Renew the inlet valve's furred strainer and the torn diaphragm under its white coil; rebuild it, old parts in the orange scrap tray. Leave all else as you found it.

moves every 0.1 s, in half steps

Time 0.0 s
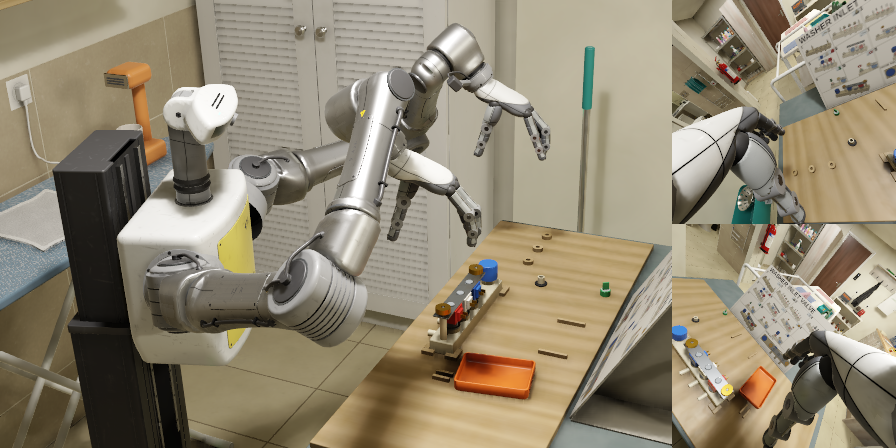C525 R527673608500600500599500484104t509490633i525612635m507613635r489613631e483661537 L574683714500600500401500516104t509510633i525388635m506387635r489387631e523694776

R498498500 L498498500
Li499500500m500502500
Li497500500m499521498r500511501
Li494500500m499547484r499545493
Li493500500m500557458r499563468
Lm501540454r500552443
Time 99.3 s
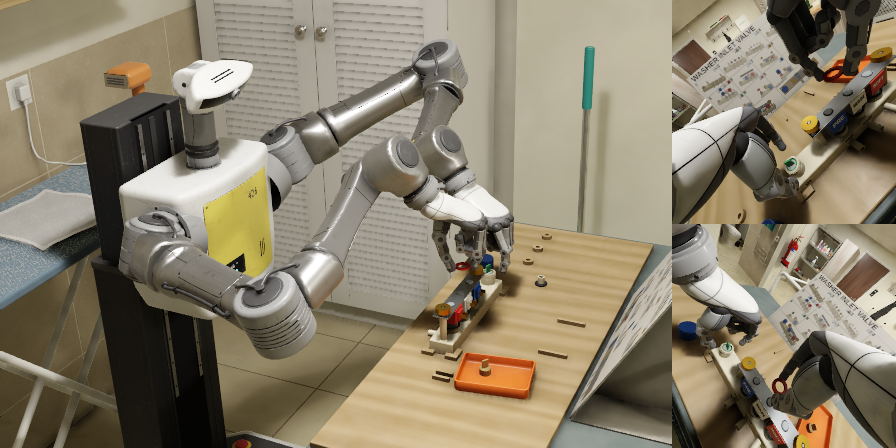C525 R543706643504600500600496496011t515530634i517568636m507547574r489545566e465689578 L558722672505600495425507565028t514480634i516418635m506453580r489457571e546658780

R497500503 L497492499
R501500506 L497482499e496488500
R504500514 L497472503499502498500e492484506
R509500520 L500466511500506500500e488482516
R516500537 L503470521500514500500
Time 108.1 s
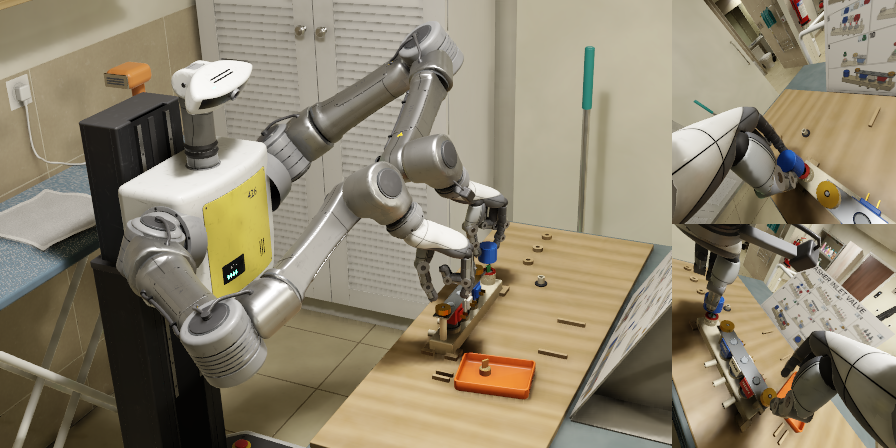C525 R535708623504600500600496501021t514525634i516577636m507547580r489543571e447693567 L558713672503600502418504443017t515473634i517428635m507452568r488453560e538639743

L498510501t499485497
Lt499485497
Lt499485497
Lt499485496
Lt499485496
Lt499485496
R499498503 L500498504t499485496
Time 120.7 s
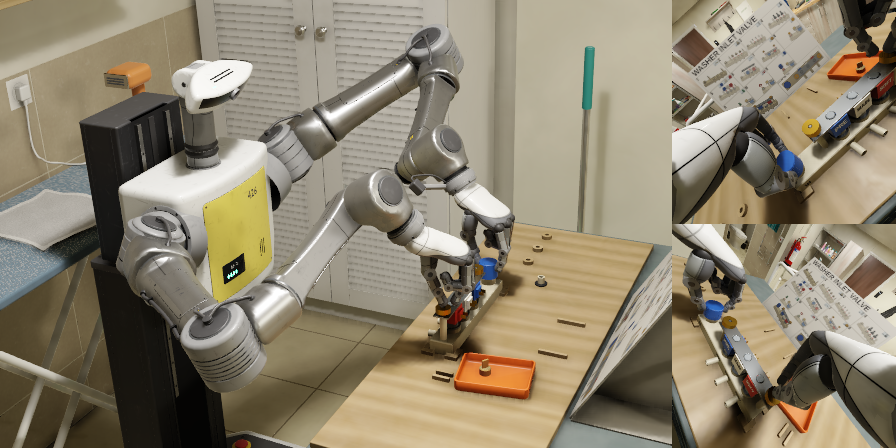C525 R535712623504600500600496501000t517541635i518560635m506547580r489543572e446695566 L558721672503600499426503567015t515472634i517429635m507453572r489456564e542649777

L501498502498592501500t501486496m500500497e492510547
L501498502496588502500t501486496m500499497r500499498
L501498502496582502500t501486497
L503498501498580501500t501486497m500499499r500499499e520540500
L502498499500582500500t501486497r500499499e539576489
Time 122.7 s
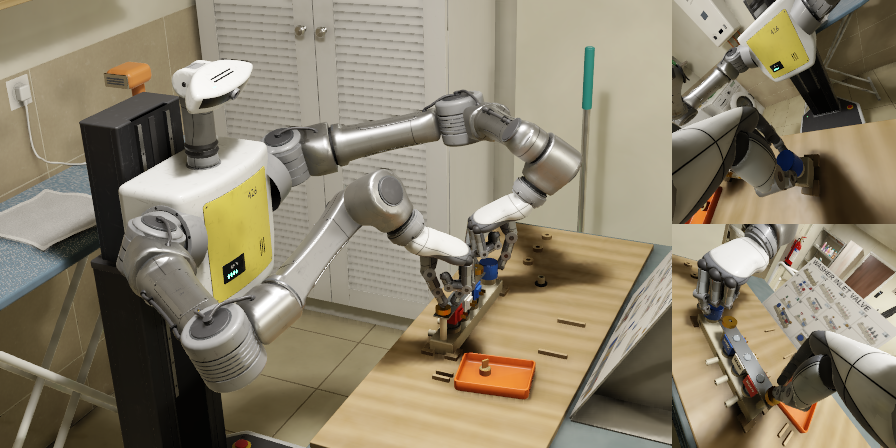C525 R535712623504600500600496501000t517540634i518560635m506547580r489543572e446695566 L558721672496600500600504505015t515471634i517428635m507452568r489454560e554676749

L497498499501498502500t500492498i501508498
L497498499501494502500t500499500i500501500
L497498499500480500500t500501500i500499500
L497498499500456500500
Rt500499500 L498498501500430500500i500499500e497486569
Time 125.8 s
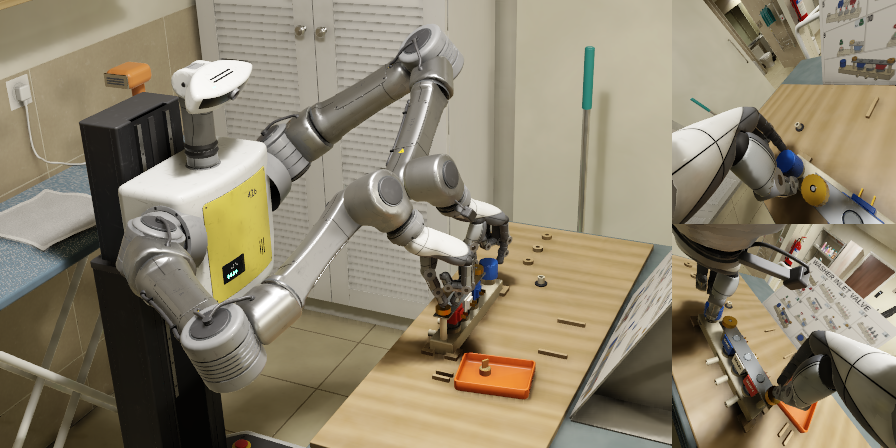C525 R535712623504600501600496501000t517541634i518560635m506547580r489543572e446695566 L558721672504600502418504443026t514479634i516420636m507453580r489457571e538639739

L500498500500502500500t501495500i500506500
L500498500500504500500t501495500i500506500
L498500501500506500500t500496500i500506500
L499500503500510500500t500496500i500503500
L499500503500514500500t500496500i500501499
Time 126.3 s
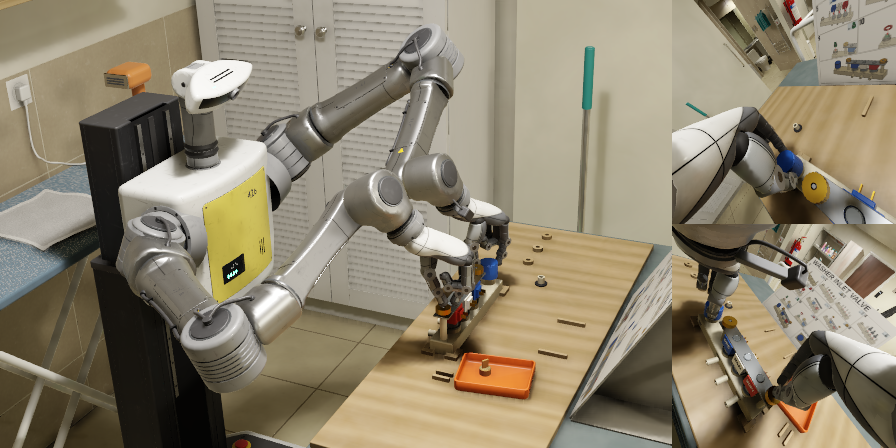C525 R535712623504600501600496501000t517541634i518560635m506547580r489543572e446695566 L558721672504600502415504448018t515473634i516426636m507453580r489457571e538640740

L499500503500522500500t500497499i501507498
L499500503500530500500t501492498i502512497m500500498r500500498
L499498503498546501500t501491498i502513498m500500496r500500497
L498498501498560501500t500490498r500500497
L498498501498576501500t500490498m500500497r500500497e514516577
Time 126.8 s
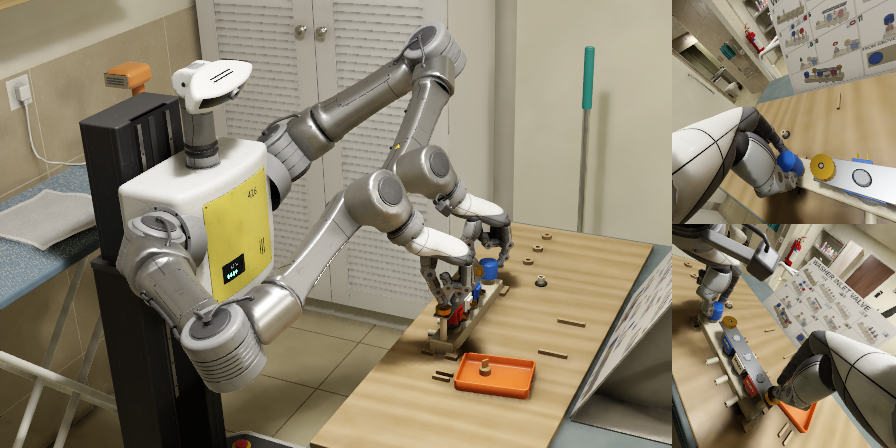C525 R535712623504600501600496501000t517541634i518560635m506547580r489543572e446695566 L558721672504600501401504484016t515473634i516427636m507453576r489457568e540641749

L498500501500586500500t501488497i502513496m500500497r500500497
L499500503500592500500t501487497i502514496m500500497r500500497
L499498503498594501500t501486497i502515496m500500497r500499497e510538603
L499498503496594502500t501486496m500500497r500499497
L498500501496594502500t501486496i502514496m500500497r500499497
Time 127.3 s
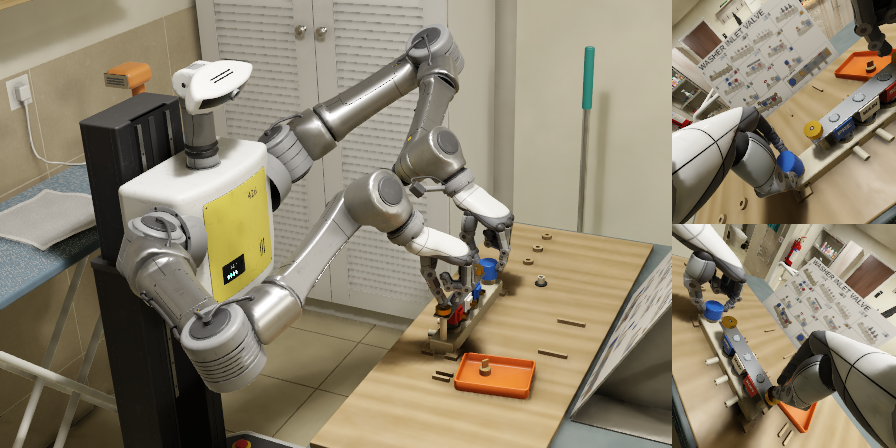C525 R535712623504600500600496501000t517541634i518560635m506547580r489543572e446695566 L558721671504600499421504562016t515473634i516428635m507453571r489456563e543648773

L499500503498592501500t501486496m500500497r500499498e495520568
L499500503499592503500t501486497m500499498r500499498
L500498500499586503500t501486497m500499498r500499499
L502498499498580501500t501486497m500499499r500499499
L502498499498578501500t501486497e521540497
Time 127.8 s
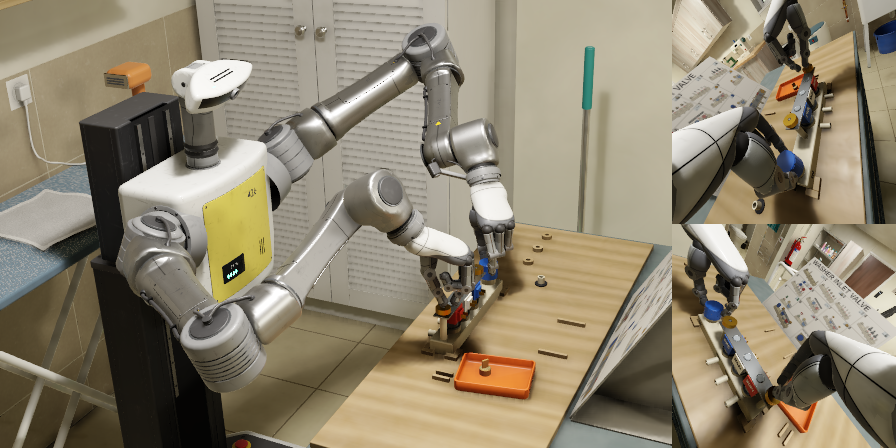C525 R535712623504600500600496501000t517541634i518560635m506547580r489543572e446695566 L558721672502600497487504599017t515473634i517429635m507452568r489454560e541650783

L502498499499580503500e538576492
L501500502502586504500
Rt500498501 L500498500501590502500
L499498498501594502500
L499498498502594504500
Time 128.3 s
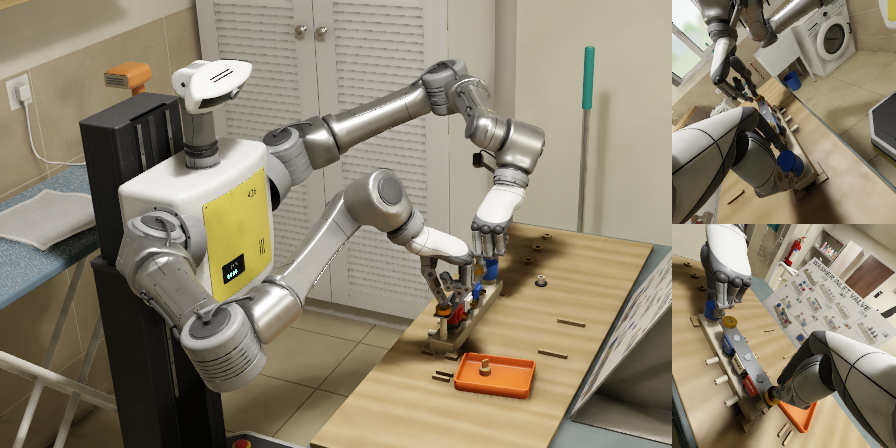C525 R535712623504600500600496501000t517541635i518560635m506547580r489543572e446695566 L558721672500600496553503585016t515472634i517428635m507452568r489454560e550667776

L499498498502594504500e527542403
Rt500498500 L499500498502594504500
L497498499503588501500
L497498499503574501500e506518410
L497498499503554501500
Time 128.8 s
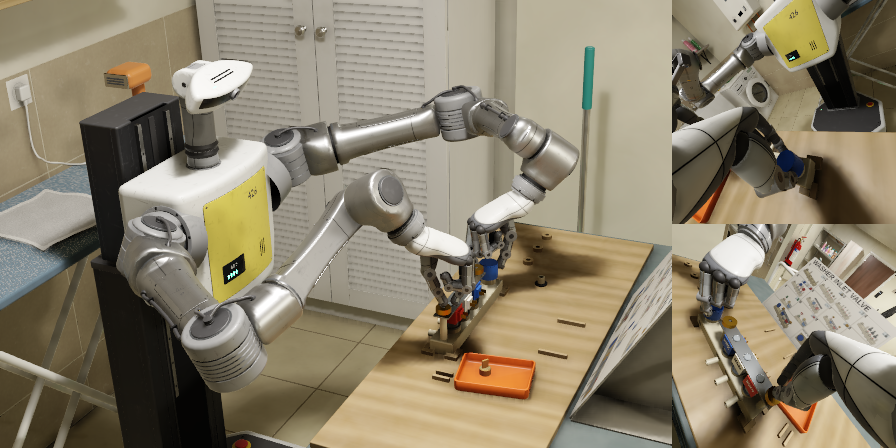C525 R535712623504600500600496501000t517541634i518560635m506547580r489543572e447695567 L558721672496600497597504523016t515472634i517428635m507452568r489454560e554675755

L497498499503538501500
L497498499504522500500
hold
L497498499502502499500
hold
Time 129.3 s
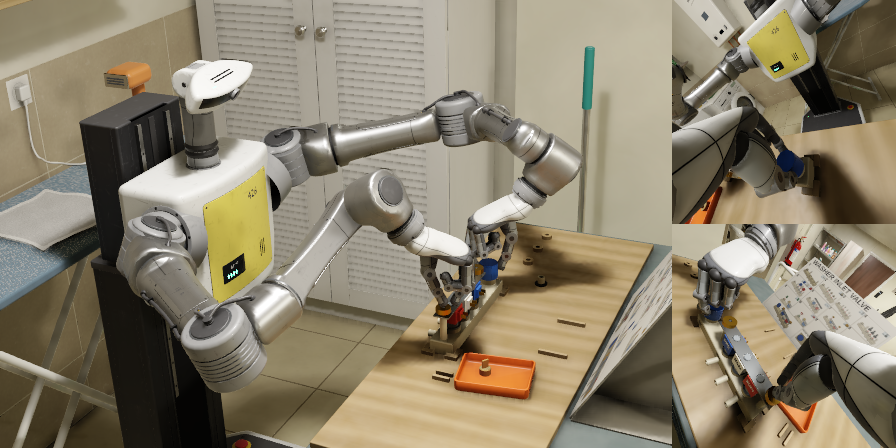C525 R535712623504600500600496501000t517541634i518560635m506547580r489543572e446695566 L558721672496600499600504505016t515472634i517428635m507452568r489454560e554676749

hold
L497498499501496502500t501492498i500508498
L497498499501488502500t500499500i500501500
L497498499500466500500t500501500i500499500e500494526
L497498499502442499500
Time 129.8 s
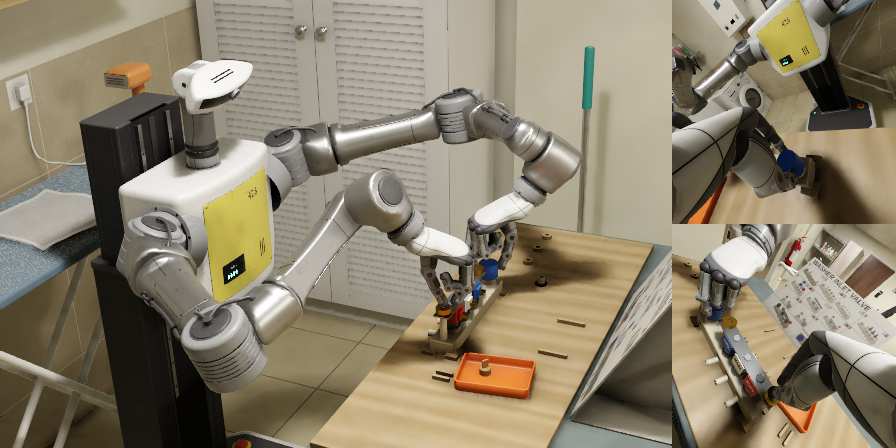C525 R535712623504600501600496501000t517541634i518560635m506547580r489543572e446695566 L558721671496600499599504516018t515473634i517427636m507452568r489454560e554675752

Rt500499501 L498498501500416500500t500501500i500499500e495482583
L499498503498400501500t500501500i500499500
L498496505498392501500t499504500i500495500e478464605
L497496503498390501500t499505500i500494500m500501505r500502505
L496496502498396501500m500501506r500503507e466444576
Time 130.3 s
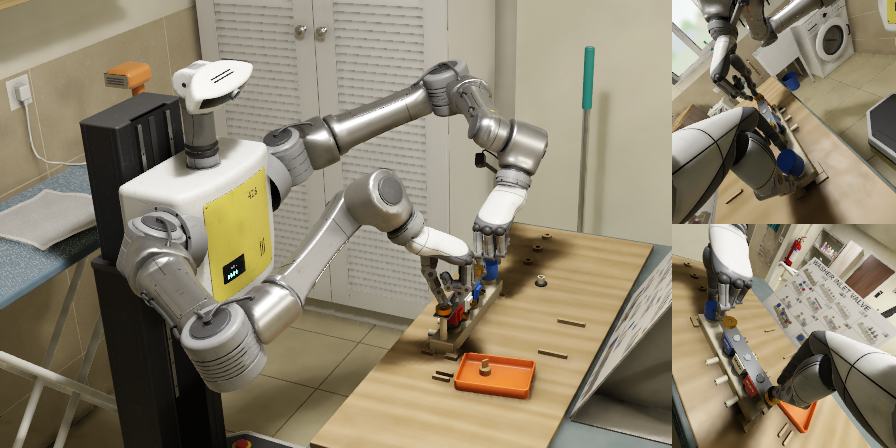C525 R535712623504600500600496501000t517541635i518560635m506547580r489543572e446695566 L559721672499600498553502585024t514477634i517422635m507452569r489455561e550667775

L496498500497402499500t500501500m500500506r500503507
L496498500497408499500m499500507r500500506e461428535
Rt500498500 L496498500496414500500
L496496500497418499500m500500504e478456505
L494498501497416499500m500500502r500500501e490474491
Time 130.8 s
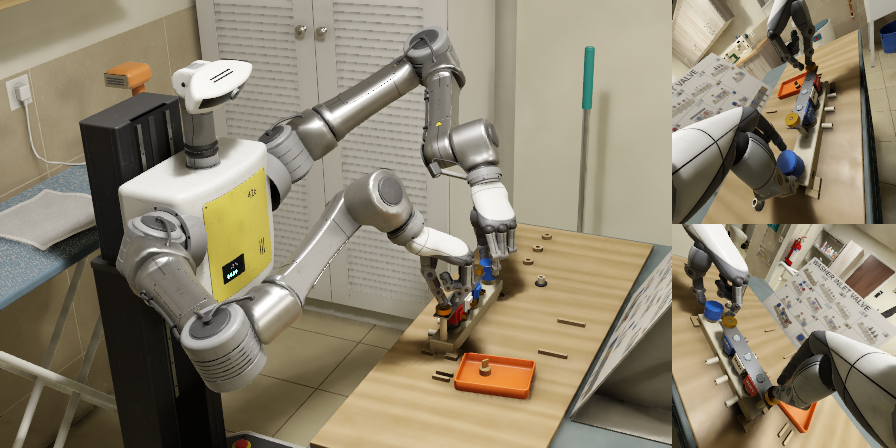C525 R535712623504600500600496501000t517541634i518560635m506547580r489543572e446695566 L559721672501600497470503595026t514478634i517419636m507453579r489456570e542652784

L496498500497412499500
L497500499497404499500
L499498498499396498500e510482428
L499498498499392498500
L499498498501390497500e498460385
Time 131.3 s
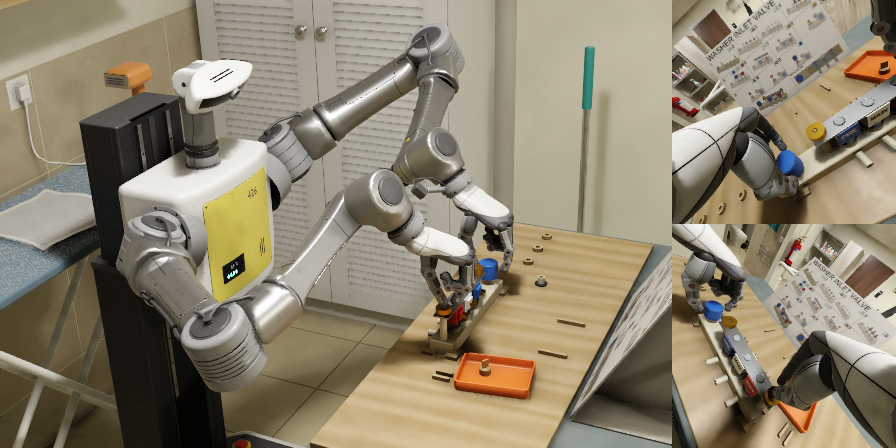C525 R535712623504600500600496501000t517541634i518560635m506547580r489543572e446695566 L558721672502600498412503547026t514478634i517419636m507453580r489456571e543647772

L499498498502388499500
L499496498504390498500e483466370
L497498499504400498500
L497496499503414497500
L498498501504436498500
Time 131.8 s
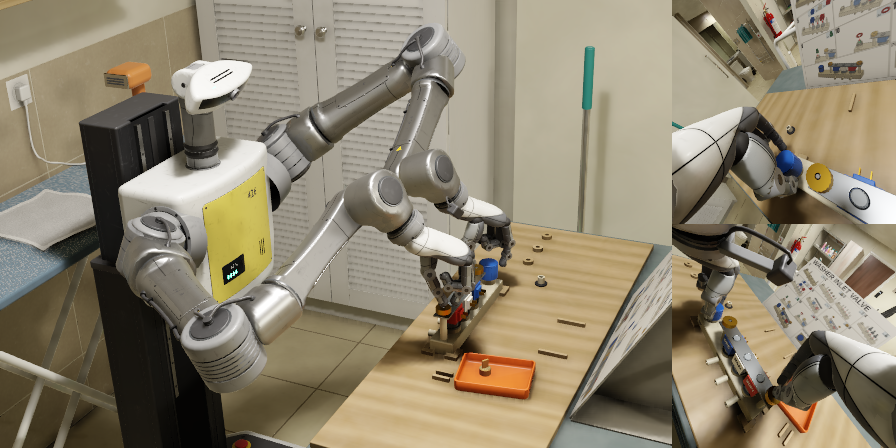C525 R535712623504600501600496501000t517541634i518560635m506547580r489543572e447695567 L558721671503600501411503455026t514478634i517419636m507453580r489456571e539640745

L499498503504458498500
L499498503502476499500
hold
hold
hold
Lt501496500i500504500
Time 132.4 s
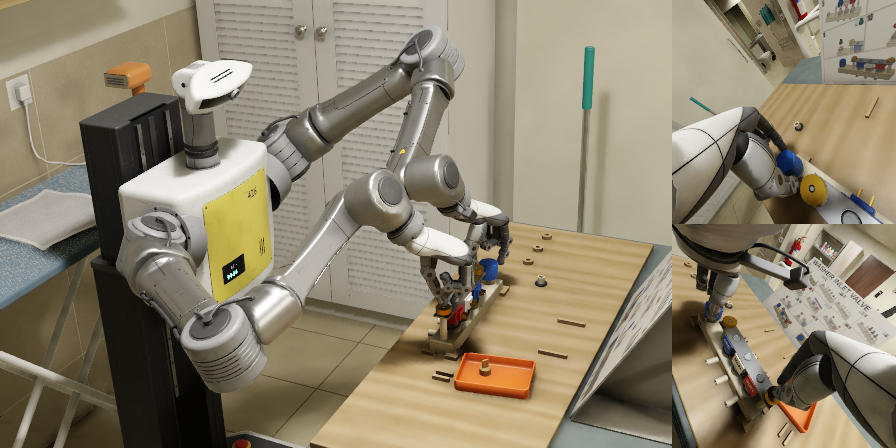C525 R535712623504600501600496501000t517541634i518560635m506547580r489543572e446695566 L558721672503600502418504443026t514478634i517419636m507453580r489456571e538640739

L498498501500502500500t501495500i500505500e498496496
L498498501500504500500i500505500
L499498503500506500500t500496500i499505500
L499500503500510500500t500497500i499505500
L499500503500514500500t500501500i500501500
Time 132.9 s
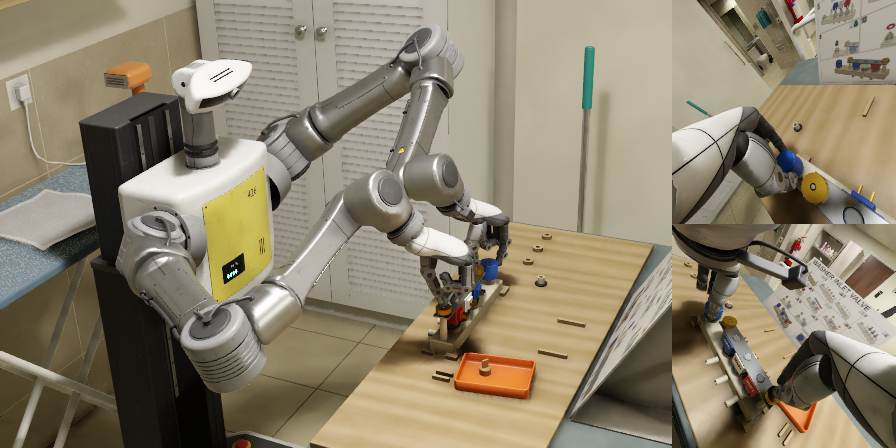C525 R535712623504600501600496501000t517541634i518560635m506547580r489543572e446695566 L558721672503600502416504445018t515473634i516425636m507453580r489456571e538639740

L498500501500522500500t500495499i501506499m500500499
L498500501500530500500t501490498i502511497m500500497r500500497
L499498503500546500500t501488497i501512496m500500496
L499498503500560500500t500490498i501512497r500500497
L499498503497576499500t500488497i501513497m500500497r500500497e515518579
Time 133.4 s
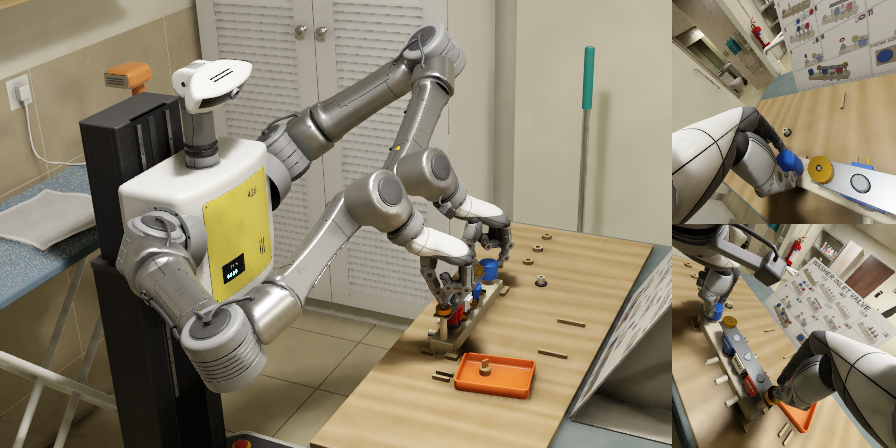C525 R535712623504600501600496501000t517541634i518560635m506547580r489543572e446695566 L558721672504600502403504478015t515472634i516427635m507453576r489456568e540641749

L499498503497586499500t501487497i502514497m500500497r500500497
L499498503498594501500t501486497m500500497r500500497
L501498502498594501500t501486497m500500497r500499497e509536601
L501498502498594501500t501486496m500500497r500499497
L499498503498594501500t501486496m500500497r500499497
